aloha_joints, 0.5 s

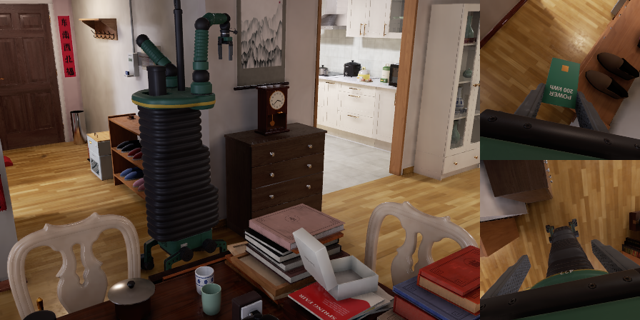R joints -56 5 -28 85 3 90 28, 381 -10 1517, 0 0 -100, 0 -100 0, 110. L joints 117 47 59 115 -87 52 -76, 152 674 1216, -15 41 -90, 94 34 0, 53. Torso joints 935. Base. Camera -1479 -2644 1781, 57 76 -30, 80 -60 -1
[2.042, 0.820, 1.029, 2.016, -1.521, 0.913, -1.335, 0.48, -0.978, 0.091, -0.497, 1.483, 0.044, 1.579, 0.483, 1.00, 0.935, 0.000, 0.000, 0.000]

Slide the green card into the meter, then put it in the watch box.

[2.039, 0.831, 1.024, 2.001, -1.520, 0.913, -1.347, 0.39, -0.984, 0.098, -0.492, 1.475, 0.044, 1.582, 0.494, 1.00, 0.935, 0.040, -0.127, -0.027]
